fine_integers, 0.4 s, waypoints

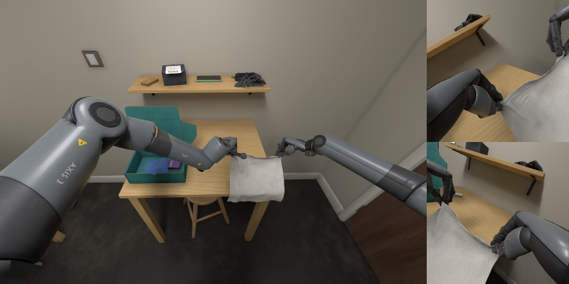R 658 -311 902, 9 39 -92, 92 31 22, 0, tips 15 42 123, 24 49 125, 6 51 125, -13 48 121. L 657 -95 902, 17 -22 -96, -95 23 -22, 0, tips 13 -43 123, 24 -49 125, 6 -52 127, -13 -47 121. Base. Head 0 42. Camera 133 0 1451, 74 0 -67, 0 -100 0
65777,-31056,90173,-16682,-24203,-5640,0,1474,4185,12337,2366,4932,12457,560,5054,12513,-1264,4791,12117,65739,-9517,90226,19016,-24581,4421,0,1286,-4314,12281,2366,-4925,12454,560,-5238,12731,-1256,-4707,12135,0,0,0,2,7335

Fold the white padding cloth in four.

67026,-31070,89989,-16677,-24206,-5627,0,2024,6973,11025,2178,3218,11647,560,3964,11984,-1306,4806,12116,66959,-9498,90049,19030,-24580,4417,0,2051,-7075,10979,2185,-3147,11622,560,-3852,11986,-1309,-4698,12138,-8,0,1,-16,7333
